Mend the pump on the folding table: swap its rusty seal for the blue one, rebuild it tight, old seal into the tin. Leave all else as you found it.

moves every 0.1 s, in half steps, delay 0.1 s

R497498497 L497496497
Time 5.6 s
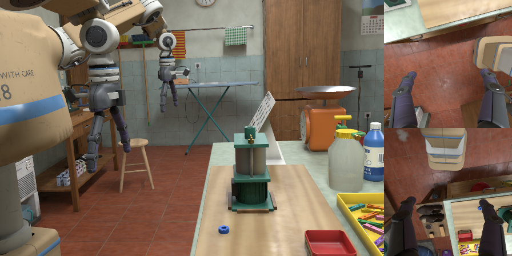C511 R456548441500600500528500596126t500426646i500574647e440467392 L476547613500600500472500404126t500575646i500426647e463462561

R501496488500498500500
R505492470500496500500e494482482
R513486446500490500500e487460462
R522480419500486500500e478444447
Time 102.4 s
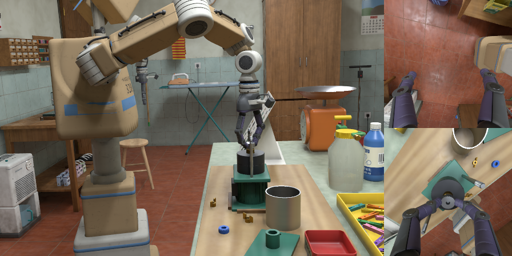C511 R540566530499600500427499432021t500481645i500519646e500475497 L432559766500600500516500401126t500575646i500426647e437467712

R497494497500490498500
hold
hold
R498482500t500513495i500479492
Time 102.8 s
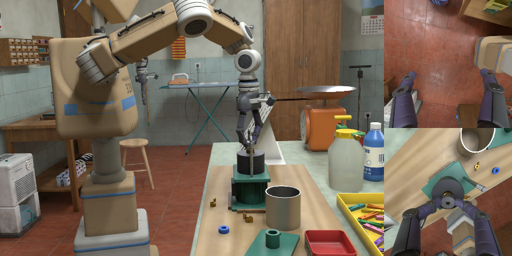C511 R539565530500600500430500428021t500481645i500519646e500475497 L432559766500600500516500401126t500575646i500426647e437467712

R494468501500502500500t500512496i500482493
R476468506500512500500t500511496i500483494
R455482516500522500500t500510497i500484495
R441506521500530500500i500485495
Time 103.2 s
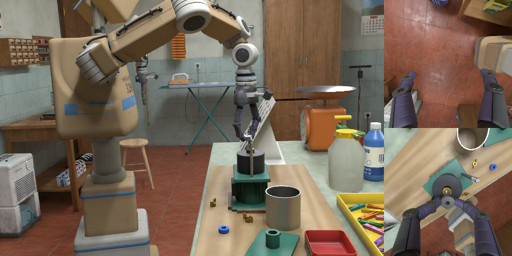C511 R535561532500600500425500434022t500480646i500519646e498472496 L432559767500600500516500401126t500575646i500426647e437467712

R434528525502534500500t500509497i500486495
R434554525501534502500
R439572522501532502500t500509497i500487495
R445582522500528500500
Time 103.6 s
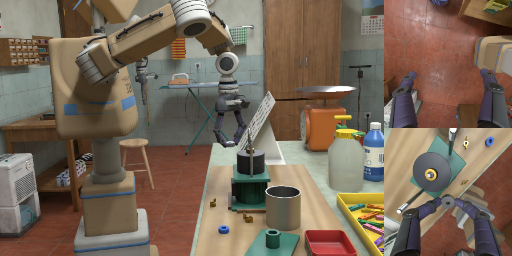C511 R523570538500600500412500453022t500480646i500519646e500478493 L432559766500600500516500401126t500575646i500426647e437467712

R448586520500526500500e522550518
R450584519502524500500e520550519
R453586517502524500500
R462588513500518500500
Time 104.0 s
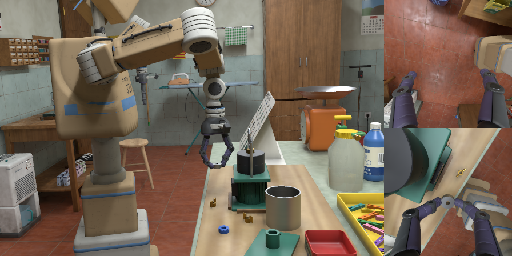C511 R513589542500600500405500470022t500480646i500519646e504489497 L432559767500600500516500401126t500575646i500426647e437467712

R473586508500512500500
R485574502
R494558499
R499542498
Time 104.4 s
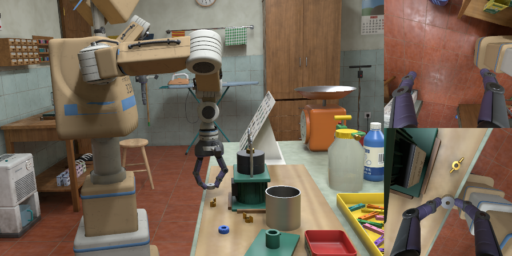C511 R509605543499600500403499475022t500480646i500519646e506501501 L432559766500600500516500401126t500575646i500426647e437467712

R499530496
R499516498500502498500
R499504498t500508497i500488496
hold
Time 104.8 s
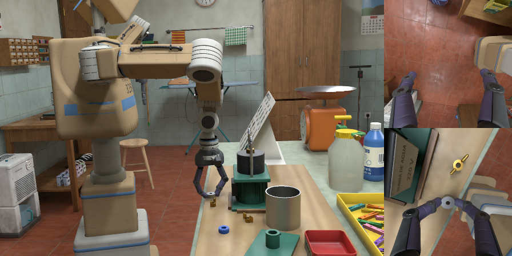C511 R509609543500600500403500476022t500480646i500519646e507505502 L432559766500600500516500401126t500575646i500426647e437467712

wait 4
R500500498
hold
hold
R499498498t500506498i500490497
R499496498t500502499i500497499
Rt500499500i500501500
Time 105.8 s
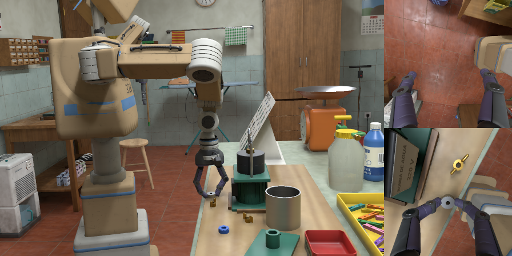C511 R509609543500600500403500476023t500479646i500519646e507504501 L432559766500600500516500401126t500575646i500426647e437467712

R499490498t500497500i500503500
R498476500t500495500i500505500
R498458500t500494500i500506500
R499436498t500497500e496454491
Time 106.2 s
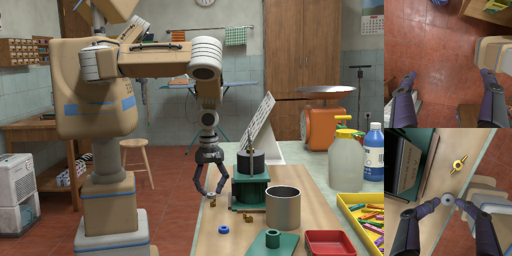C511 R509605543500600500403500476033t500474646i500524647e506502501 L432559766500600500516500401126t500575646i500426647e437467712

R499418498e494438492
R499410498e490434491
R499408498t500494500i500506500e486436488
R503408497500498502500t500482500i500518500e482438487
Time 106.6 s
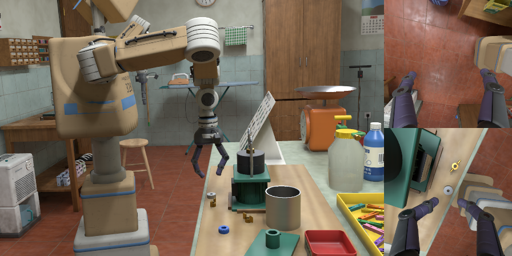C511 R510588543501600500403501476040t500472646i500528647e504489498 L432559766500600500516500401126t500575646i500426647e437467712

R510406492500494502500t500473500i500527500
R526404486500488502500
R542402479500482502500
R551398476500478502500
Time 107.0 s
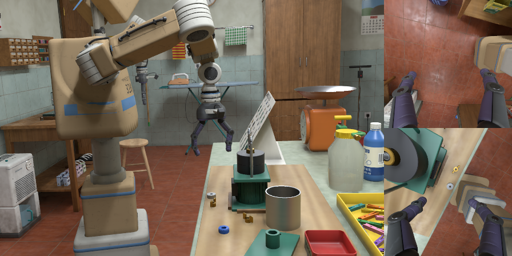C511 R515568541500600500405500468091t500446646i500553647e499476493 L432559766500600500516500401126t500575646i500426647e437467712

R554404474500476500500
R563426470500474500500
R574452467500470500500e493474521
R575498465498468500500
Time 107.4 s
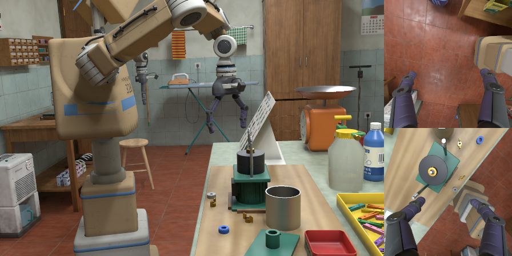C511 R528553535499600501413500451093t500445646i500554647e495469494 L432559766500600500516500401126t500575646i500426647e437467712

R568538467499470498500
R547550475499478498500
R530540480500486498500
R513520491
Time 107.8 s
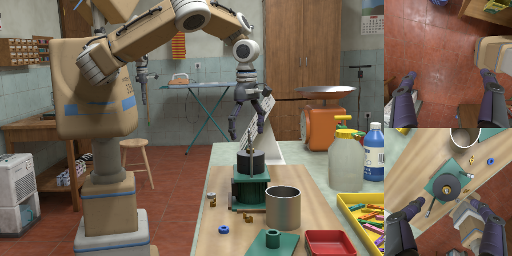C511 R539560530499600500422499437093t500445646i500555647e499473497 L432559766500600500516500401126t500575646i500426647e437467712

hold
hold
hold
R499518498
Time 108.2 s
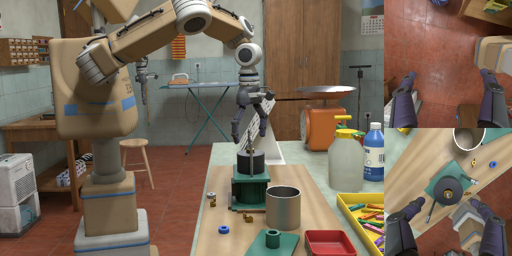C511 R540561530500600500422500437093t500445646i500555647e499473497 L432559767500600500516500401126t500575646i500426647e437467712

R497536495
R497548495
R497550497t500508500i500495500
R499546498
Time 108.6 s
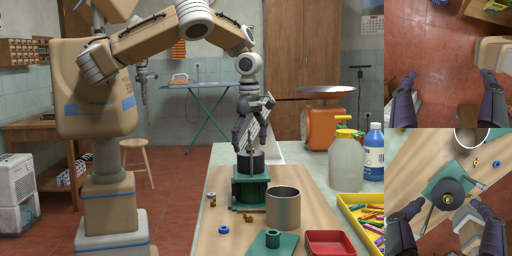C511 R540570530500600500422500437090t500447646i500554647e501479497 L432559766500600500516500401126t500575646i500426647e437467712

R499534498
R497518497t500501500i500495500
R497506497i500495500
Rt500501500i500495500
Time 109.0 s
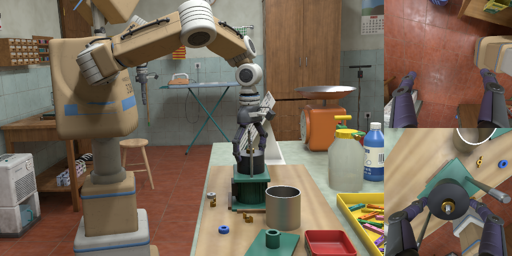C511 R540575530500600500422500437080t500452646i500548647e502482497 L432559766500600500516500401126t500575646i500426647e437467712

R499498498t500501500
Rt500505500i500490500
R499496498t500510500i500484499
R499490498i500484499
R499478498t500513499i500482498
R497462497t500513499
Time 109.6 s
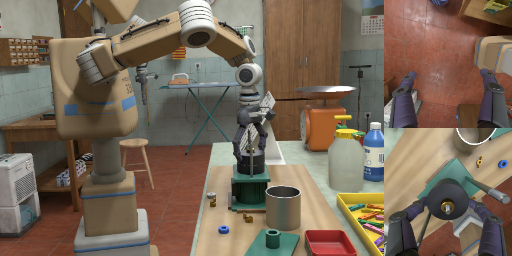C511 R540574530500600500422500437077t500452646i500546647e502481497 L432559766500600500516500401126t500575646i500426647e437467712

R497440497
R498422500
R498412500
R498414501
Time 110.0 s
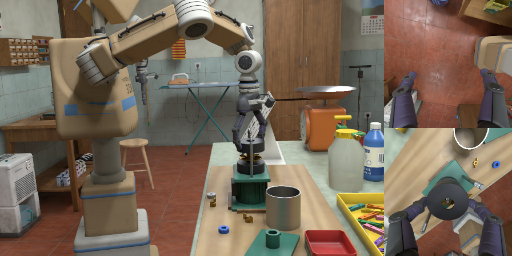C511 R540561530500600501422501437076t500453646i500546647e498473496 L432559766500600500516500401126t500575646i500426647e437467712

R501422513
R502436533
R507462565
R509486591
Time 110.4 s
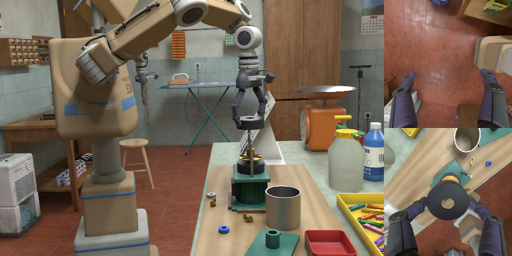C511 R540547535500600501422501437076t500453646i500546647e497467505 L432559766500600500516500401126t500575646i500426647e437467712

R512500604e508502611
R511508599
R508538576
R503574546
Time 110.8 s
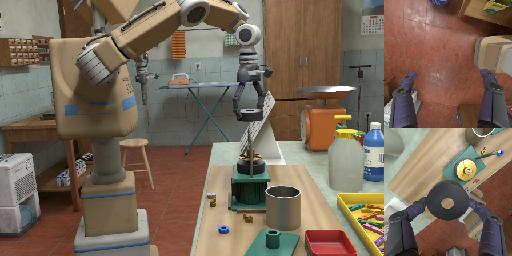C511 R543550557499600500422499437076t500453646i500546647e499469524 L432559767500600500516500401126t500575646i500426647e437467712

R504598528
R501604521500500498500
R501604521
R501604523
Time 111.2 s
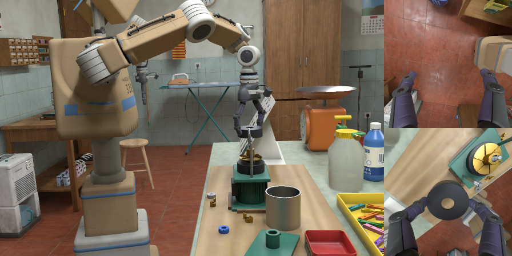C511 R544568563499600500422499437076t500453646i500546647e503482529 L432558766500600500516500401126t500575646i500426647e437467712

R501606523
R501604521
R502594519e500588541
R501586515e494592542
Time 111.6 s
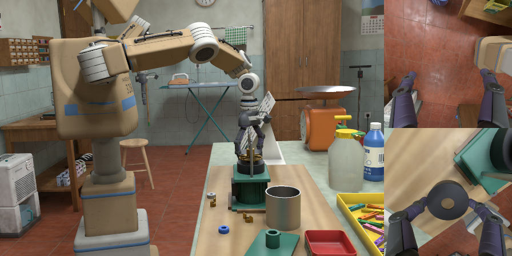C511 R545589568499600499422499437076t500453646i500546647e505499536 L432559767500600500516500401126t500575646i500426647e437467712

R498570508e491574535
R498558501e489554526
R499540498
R497532497
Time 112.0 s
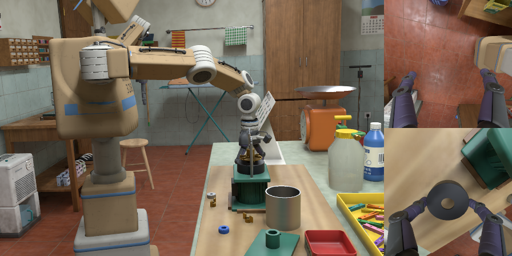C511 R545604570500600500422499437076t500453646i500546647e503510541 L432559767500600500516500401126t500575646i500426647e437467712

R497518497
hold
hold
hold
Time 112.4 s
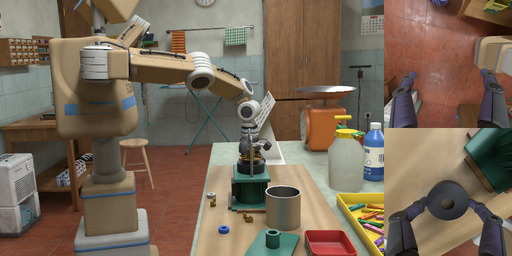C511 R545607570500600500422500437076t500453646i500546647e502513542 L432559767500600500516500401126t500575646i500426647e437467712

hold
hold
R495496495
R493496494
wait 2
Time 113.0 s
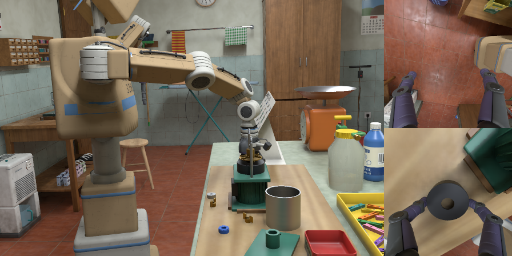C511 R545607570500600500422500437076t500453646i500546647e503512541 L432559767500600500516500401126t500575646i500426647e437467712

R497496497
Rt500510500i500486499
Rt500503500i500495500
R495494497t500499500i500501500
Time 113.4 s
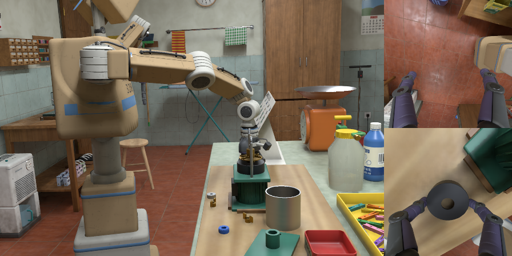C511 R545607570500600500422500437078t500452646i500547647e503512541 L432559767500600500516500401126t500575646i500426647e437467712

Rt500497500i500503500
R497490495t500495500i500505500
R497476497t500492500i500508500
R495458497t500508500i500494500
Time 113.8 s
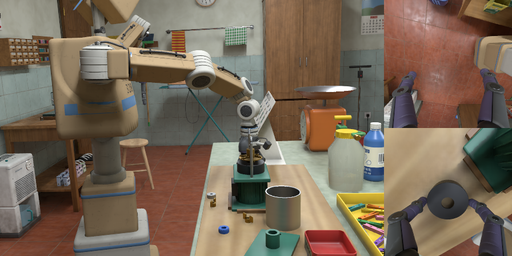C511 R545605570500600500422500437089t500446646i500552647e503510540 L432559767500600500516500401126t500575646i500426647e437467712

R494438492t500516500i500488500
R496418484t500514500
R494404474t500507500i500488500
R491396463t500502500i500488500
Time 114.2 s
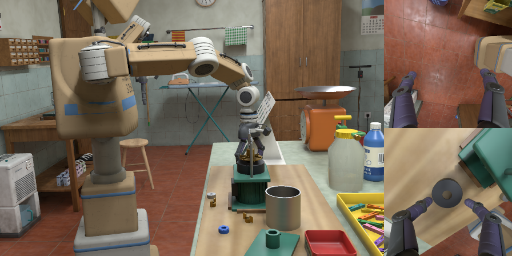C511 R545590568501600500422501437062t500461646i500539647e505498533 L432559767500600500516500401126t500575646i500426647e437467712

R490396458t500504500i500488500
R490394456t500511500i500494500
R492392459t500511500i500495500
R490394458t500502499i500496499e479424476
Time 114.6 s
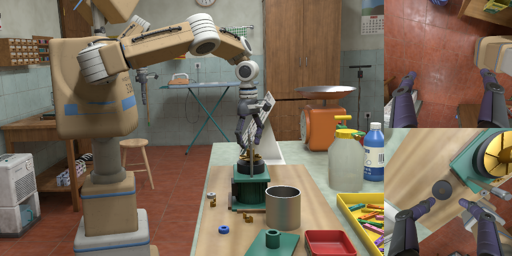C511 R543566559501600500422501437040t500472646i500528647e505483523 L432559766500600500516500401126t500575646i500426647e437467712

R489400452t500504499i500488498
R489408444i500497499
R489444421t500508499i500494499e479454450
R485490402t500501501i500504501e485476428
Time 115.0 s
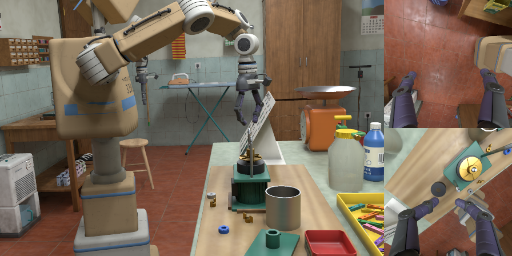C511 R542551548501600500423501437030t500475645i500522645e500470513 L432559767500600500516500401126t500575646i500426647e437467712

R485530404
R487548419
R489544444t500499500
R491532463
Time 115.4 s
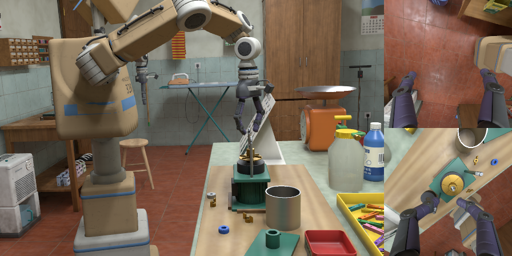C511 R540559532500600500422500437034t500475646i500525646e499472498 L432559766500600500516500401126t500575646i500426647e437467712

R494514482
R498504493
hold
hold
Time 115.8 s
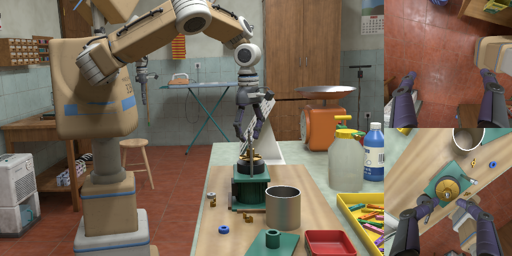C511 R539561530500600500422500437035t500474646i500525646e499473497 L432559767500600500516500401126t500575646i500426647e437467712

hold
hold
R499498498
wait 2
R499512498
R500524498
R499534498
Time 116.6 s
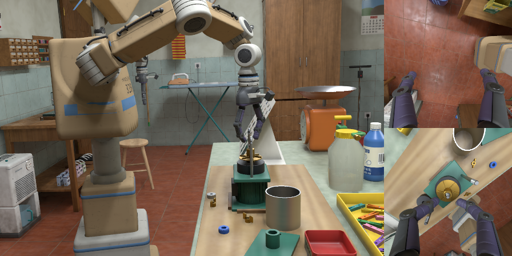C511 R540563530500600500422500437035t500474646i500525646e500475497 L432559766500600500516500401126t500575646i500426647e437467712

R499534498t500505500i500495500
R499532498
R499524498t500505500i500495500
R497514497t500505500i500495500
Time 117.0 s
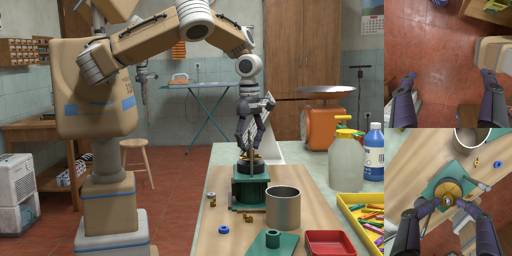C511 R540570530500600500422500437026t500479646i500522646e501479497 L432559766500600500516500401126t500575646i500426647e437467712

Rt500505500i500495500
Rt500505500i500495500
Rt500503499i500496499
Rt500507497i500489496
R499496498t500512494i500482492
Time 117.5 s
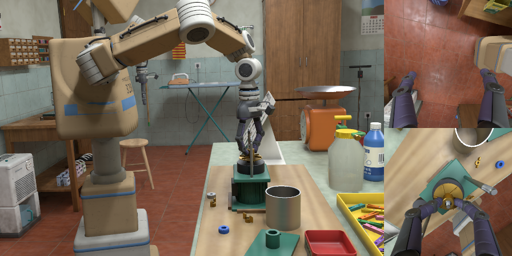C511 R540571530500600500422500437019t500483646i500518647e501479497 L432559766500600500516500401126t500575646i500426647e437467712

R499492498t500513494i500481492
R499476498t500513495i500480492
R499458498
R497434497
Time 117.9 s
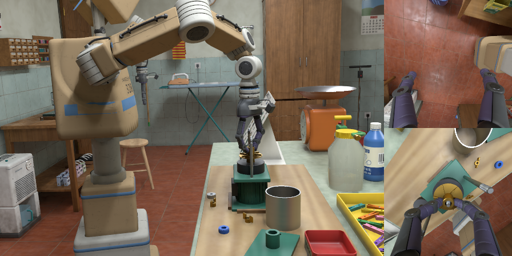C511 R540567530500600500422500437018t500483646i500517646e500477497 L432559766500600500516500401126t500575646i500426647e437467712

R493420494t500513495i500481492
R482414481500506500500
R466420463500512502500
R445442439500520502500
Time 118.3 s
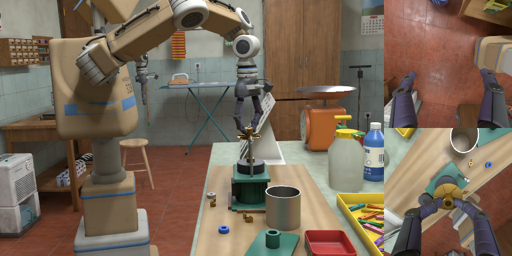C511 R537551527501600500420500440018t500483646i500517646e495468493 L432559767500600500516500401126t500575646i500426647e437467712

R432476426500524502500e453482425
R436524427500522502500e461506424
R447564440500518502500e480532438
R458590455500516502500e498556448
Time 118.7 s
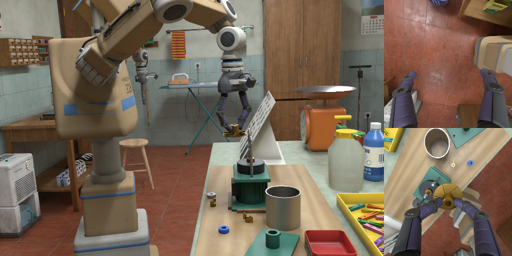C511 R525554513500600500412500453018t500483646i500517646e487469477 L431559766500600500516500401126t500575646i500426647e437467712

R464598462500514500500
R469600466500510500500
R469602468500510500500
R469604468500510500500e501578469
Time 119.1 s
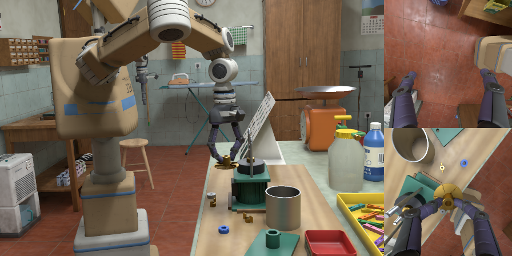C511 R518576506499600500408499460018t500483646i500517646e487482469 L432559766500600500516500401126t500575646i500426647e437467712

R472600471500510498500e497588468
R474592471500508498500e493578471
R479582476500506498500e494562482
R487566486500504500500e501548494
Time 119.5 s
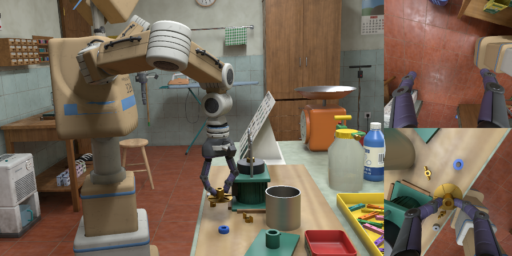C511 R513595501500600500406500466018t500483646i500517646e486498464 L432558766500600500516500401126t500575646i500426647e437467712

R492554492
R497542497
R499532498
R498518500
